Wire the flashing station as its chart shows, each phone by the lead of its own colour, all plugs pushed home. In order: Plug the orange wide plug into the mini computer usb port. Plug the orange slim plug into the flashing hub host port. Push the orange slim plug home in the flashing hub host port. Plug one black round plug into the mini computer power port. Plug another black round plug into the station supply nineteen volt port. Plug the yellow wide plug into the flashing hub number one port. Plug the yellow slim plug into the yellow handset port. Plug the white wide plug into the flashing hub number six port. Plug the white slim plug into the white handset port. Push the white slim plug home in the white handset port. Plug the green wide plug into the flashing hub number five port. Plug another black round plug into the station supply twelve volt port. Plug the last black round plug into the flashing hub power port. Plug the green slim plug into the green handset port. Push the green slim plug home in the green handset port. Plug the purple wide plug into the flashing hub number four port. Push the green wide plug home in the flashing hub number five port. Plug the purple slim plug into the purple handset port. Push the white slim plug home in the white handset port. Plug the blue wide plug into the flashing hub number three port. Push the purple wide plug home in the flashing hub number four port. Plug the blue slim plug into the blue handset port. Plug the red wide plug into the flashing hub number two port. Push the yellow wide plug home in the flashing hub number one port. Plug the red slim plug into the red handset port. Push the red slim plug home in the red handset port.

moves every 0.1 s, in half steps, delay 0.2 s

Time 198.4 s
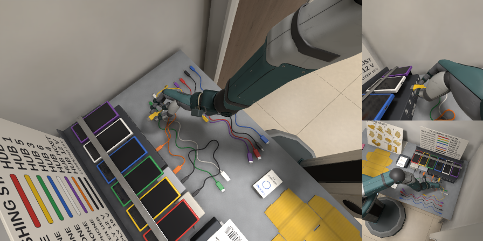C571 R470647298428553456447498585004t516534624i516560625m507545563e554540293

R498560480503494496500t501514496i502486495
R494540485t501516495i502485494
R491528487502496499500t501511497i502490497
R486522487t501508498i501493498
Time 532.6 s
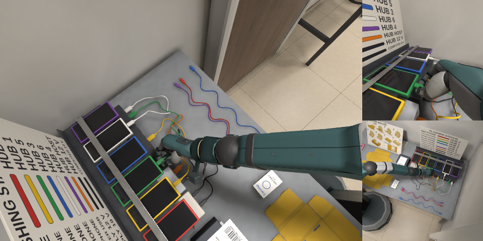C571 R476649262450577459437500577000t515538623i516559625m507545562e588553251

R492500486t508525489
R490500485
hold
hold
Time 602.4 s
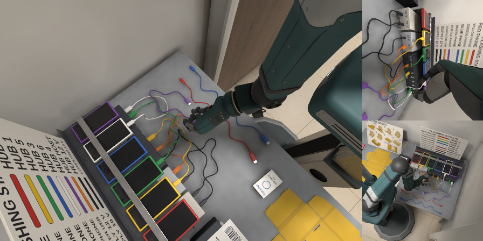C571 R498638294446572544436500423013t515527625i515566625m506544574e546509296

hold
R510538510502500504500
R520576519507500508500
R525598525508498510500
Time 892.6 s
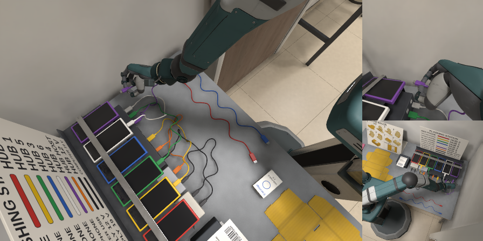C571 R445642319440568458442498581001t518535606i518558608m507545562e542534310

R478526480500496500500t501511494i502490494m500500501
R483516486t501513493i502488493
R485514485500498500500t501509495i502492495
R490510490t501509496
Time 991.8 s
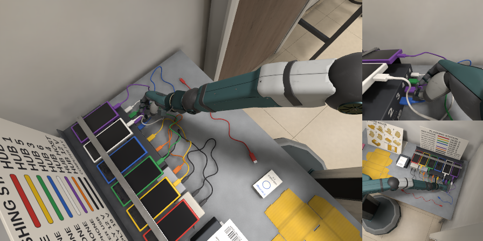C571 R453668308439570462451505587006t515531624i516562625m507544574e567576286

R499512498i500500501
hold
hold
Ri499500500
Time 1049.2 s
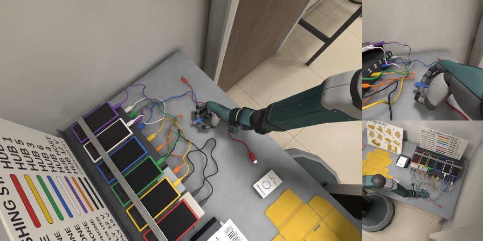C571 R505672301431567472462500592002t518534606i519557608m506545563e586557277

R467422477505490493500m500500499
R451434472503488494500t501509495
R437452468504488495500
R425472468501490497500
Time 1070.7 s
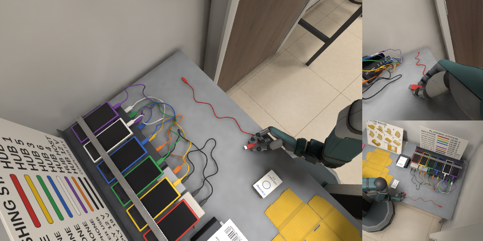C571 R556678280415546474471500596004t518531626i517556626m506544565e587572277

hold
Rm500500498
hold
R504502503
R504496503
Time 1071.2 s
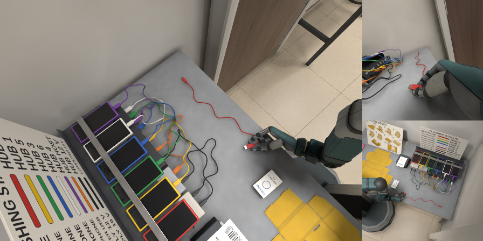C571 R556678280415546474471500596004t519531626i517556626m506545563e587572277

R504488503
R503480501
R500472500t500520494i502485494
R498470501t500515496i502489496
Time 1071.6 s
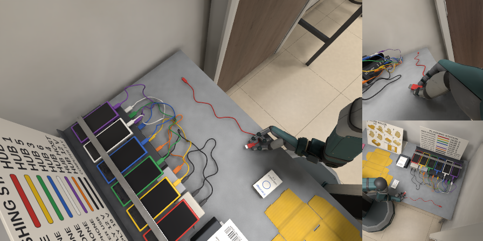C571 R556676280416547474471500596003t517532626i516557626m507545563e587571277

R498480501
R500492500t500514496
Ri501487496
hold
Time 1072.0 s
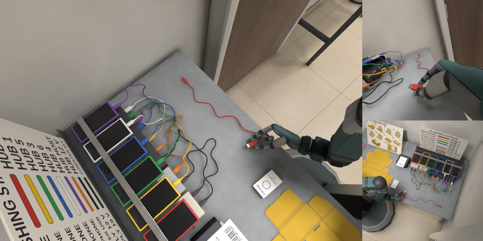C571 R556672281416547474471500596004t516533626i517559627m507545563e586566278

hold
hold
hold
R489458488498498505500t502513496
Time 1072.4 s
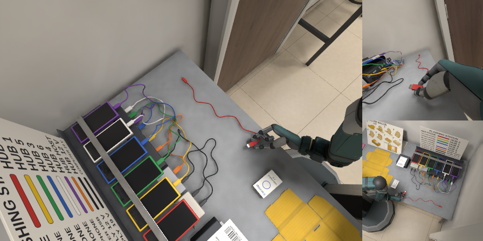C571 R556672280416547474471500596003t515533626i515559627m507545563e586565278

R478416473498494513500
R472392465495492516500
R472392465495492516500t502515496i503484495
R470394466494492515500t502517495i503482494
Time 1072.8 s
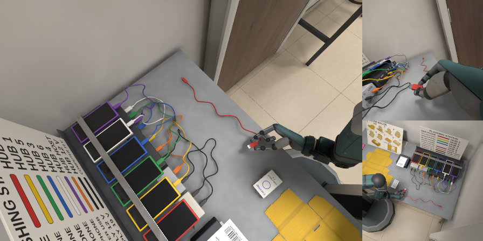C571 R553661277414542472468500595003t515533625i515559627m507545563e585559275

R470394466493492516500t502518494i503481493
R470392466493492516500t502521493i503479492
R472394470494494515500t503522492i504478491
R475394479495494512500t503523492
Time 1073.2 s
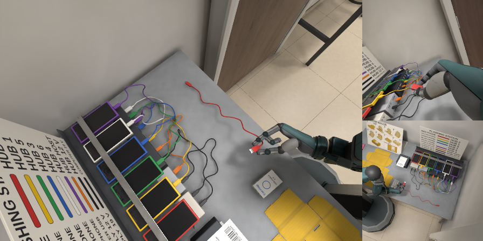C571 R547638270412532466464500593003t515533626i516558627m507545563e585541269

R478394489498496508500
R481394499
R484394504499500503500
R485396506t502520493i503480492
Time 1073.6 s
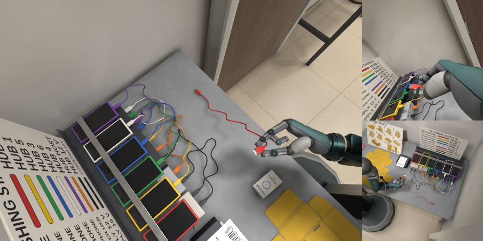C571 R542616267411525462461500592003t516533626i516558627m507545563e592521263

R486394508t502522492i504479491
R482396510t502520493i504480492
R481400515500502500500t501515496i502486495
R476414522500504500500t502512497i496487496
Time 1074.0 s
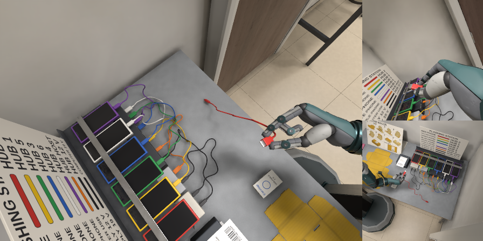C571 R539595268410524463461500592003t516534625i519558627m507545563e607500259

R472432532500504500500t504513496i498486495
R462454539500506500500t504514496
R455472547500506500500t502513496i502487495
R452498549500506500500i502487496
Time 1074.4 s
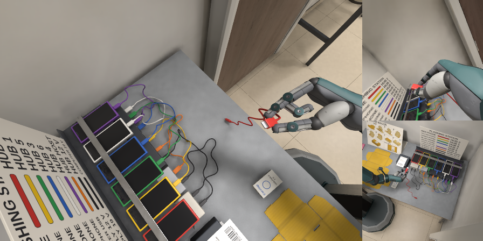C571 R534578273410524465464500593003t516533626i516558627m506545563e623487256

R451520548500506500500t500515496
R450534546500506500500t500516495i502485495
R452536545t500518495i503482494
R454538546500504500500t501519494i504480492
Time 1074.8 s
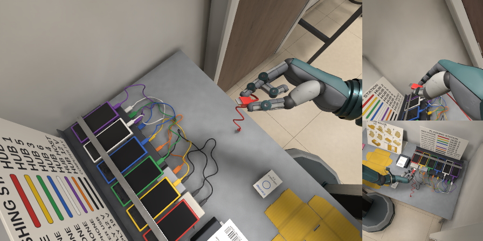C571 R524579282408524469468500595003t517533626i516559627m506545563e620489258

R454536546500504500500t501521493i504478491
R452530549500506500500t501523492i504477490
R451522552500506500500
R453512556500506500500i503478491
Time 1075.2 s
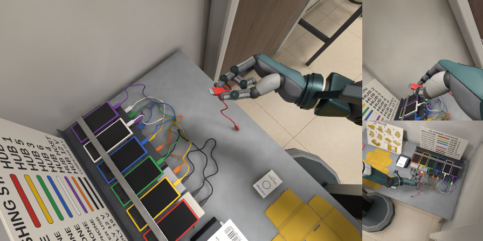C571 R513586291407524471471500596003t517533626i517558627m506545563e611498264

R455504559502506499500
R456502561502506499500
R454500562500506500500t504523492i497478490
R453500560500506500500t509522492i495478489
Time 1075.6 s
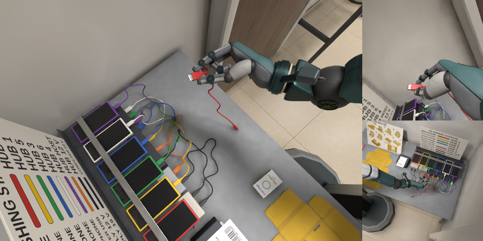C571 R503589302406524475474500597001t513534625i525557627m506545563e605505268

R453498560500506500500
R455498559500506500500t510523492i504479491
R458498557
R473500538500504500500t501524491
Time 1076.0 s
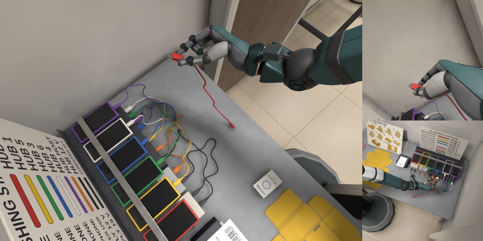C571 R493589314405524479478500598003t518533626i516557626m506545563e602511273

R492500518
Rt497520493i503482493
Rt496514496i502487496
Rt496512497i502488497
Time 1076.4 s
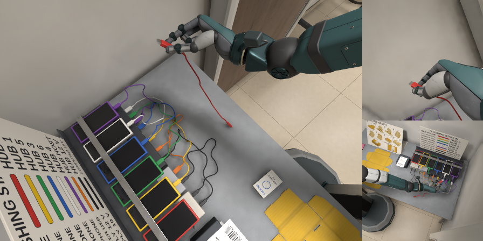C571 R488589320405524480480500598002t521534626i516558626m506545563e599516275

Ri502487496
hold
hold
hold
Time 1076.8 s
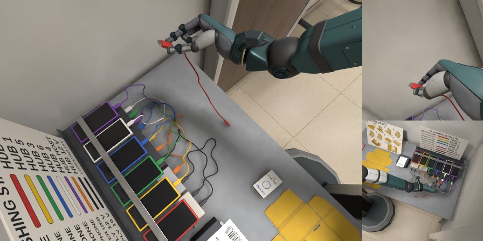C571 R489589320405524481480500598003t517533626i516559627m506545563e600516276

hold
hold
hold
hold
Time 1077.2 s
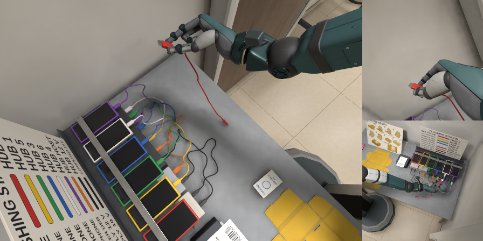C571 R489589320405524481480500598004t517533626i516558626m506545563e600516275

hold
hold
R499518510502500495500
R498538522502502492500t499512496i502488496
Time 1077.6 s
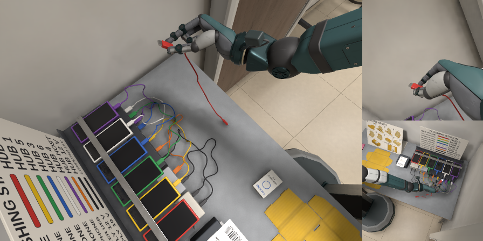C571 R489589320405524481480500598004t517533626i516558626m506545563e600516275

R498550529501502490500t499512497i502489497m500500501
R495550528501502490500
R496548525503502489500t500511497m500500502
R494550522502500487500
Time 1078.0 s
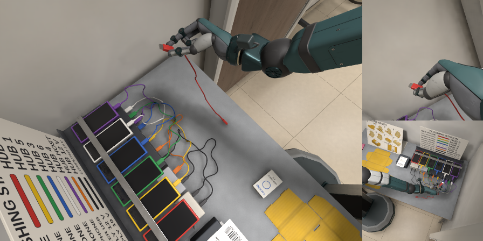C571 R488596324406530482481500598004t516533626i516559627m507545563e598519278

R492552518502500487500
R489552513504498486500m500500501
R488552511504498486500
R487552509504498486500
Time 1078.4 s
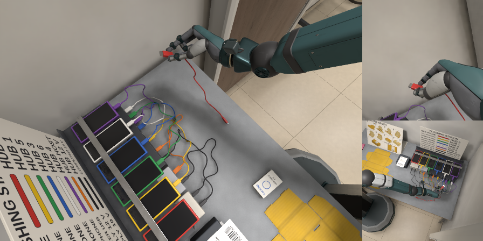C571 R486607328409538482481500598004t516533626i516559627m507545565e595527280

R487554509502498487500
R487552509502498487500
R487552509502496487500
R487548509502496487500
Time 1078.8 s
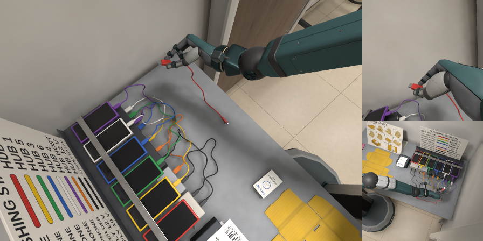C571 R484617330413546481479500598004t516533626i516559627m507545565e593535282

R492530507502498492500
R497512504
hold
hold
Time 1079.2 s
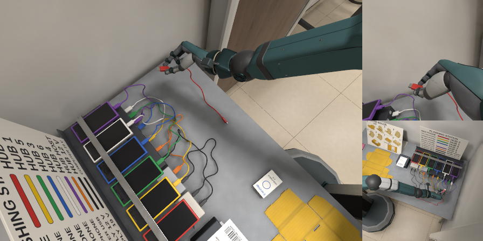C571 R481627331417553480477500597004t516533626i516559627m507545565e591543283

hold
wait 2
R507510480502496495500
R512522459506492490500
R515530448508488489500
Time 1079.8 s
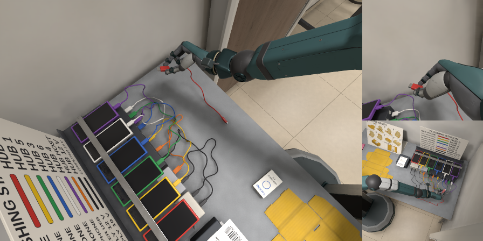C571 R481627331417553480477500597004t516533626i516559627m507545565e591543283

R517532447507488487500
R515530448507488487500
R512526452506488490500
R508518468503492494500
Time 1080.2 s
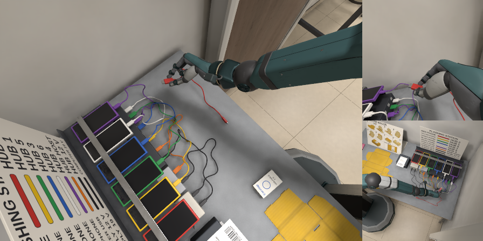C571 R484633322423560477470498595004t516533626i516559627m507545565e590541280

hold
hold
hold
hold
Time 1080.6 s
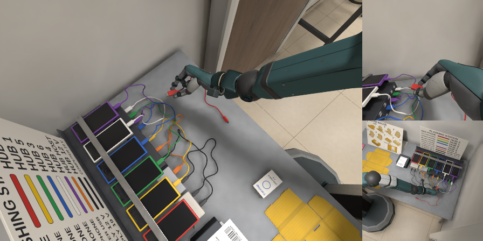C571 R486637316427564475465496594004t516533626i516559627m507545565e589540278

B502500500
B511500500
R500500500500500500500 B526500500
B540500499
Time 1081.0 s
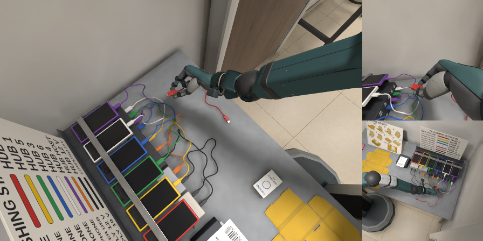C571 R486637316428564475465497594004t516533626i516559627m507545565e589540278

B545500499
B540500499
B526500499
hold
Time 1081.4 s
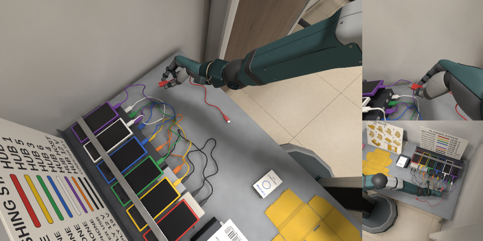C571 R477637326428564475465497594004t516533626i516559627m507545565e580540289

hold
hold
hold
hold
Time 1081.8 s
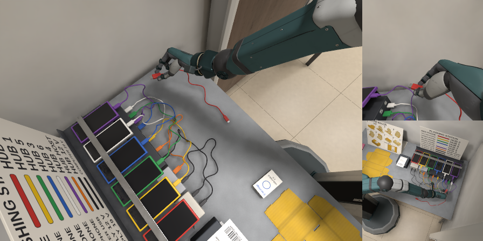C571 R473637332428564475465497594004t516533626i516559627m507545565e576540294

hold
hold
hold
R493530483503494496500
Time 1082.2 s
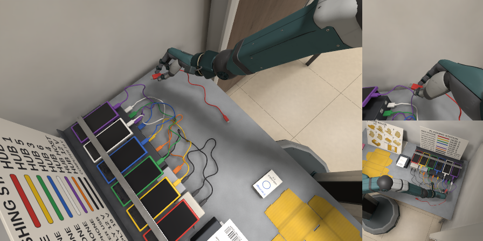C571 R473637331428564475465497594004t516533626i516559627m507545565e576540294

R488558466505490493500
R483570457507486492500m500500501
R482564460509486491500i501489496
R480558463507488492500
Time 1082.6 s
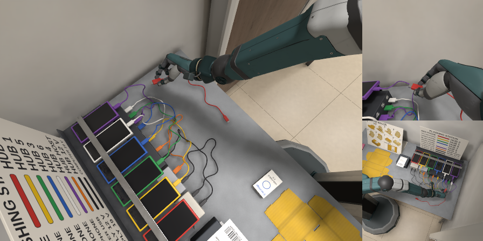C571 R472643328430567474462496592004t516533626i516559627m507545565e575544293

R479554466505488493500t501510497
R475546466506490494500
R470536466504490495500
R469522469504492498500
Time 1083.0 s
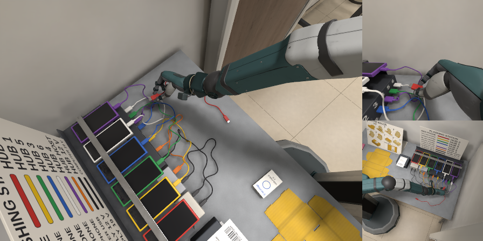C571 R468655320437572471453494588004t516532626i516558626m507545566e572556290

R469514469502492499500
R473508467500494500500
R482508467500494500500
R494508469
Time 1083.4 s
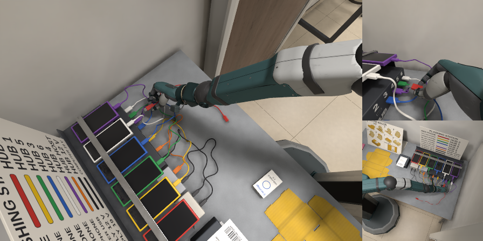C571 R462661313441574469447493585004t516532626i516558626m507545566e570565286

R505510472501496502500
R511508474
R512510473500496500500
R508510473
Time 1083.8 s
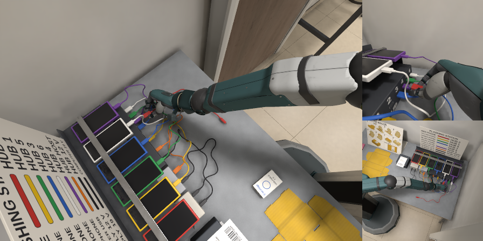C571 R460663307442574467445493583004t516532626i516558626m507545566e570567284

R507512476
R505512479500498500500t500512497i502491497
R504514482500498500500
R502516483500498500500
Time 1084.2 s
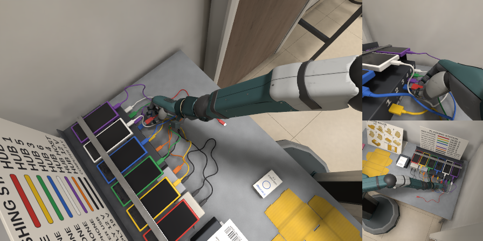C571 R462665302442574466443493582004t516532626i516558626m507545566e569566282

R502514483500498500500
R501514481500498500500
R500512484500498500500
R500508488
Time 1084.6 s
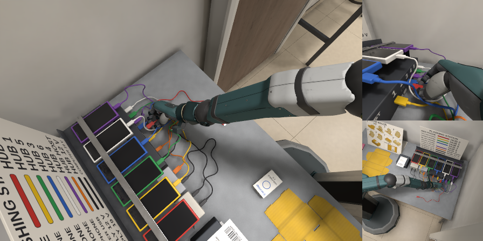C571 R462668298443574465442493581004t516533625i516559626m507545566e569568280

hold
hold
hold
hold
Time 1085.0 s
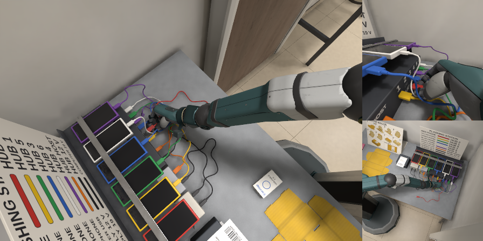C571 R463670296443574464441493580004t516533625i516559626m507545566e569569279

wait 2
R501492502
R503484501
R503480501
R505482497
R506486490500498500500
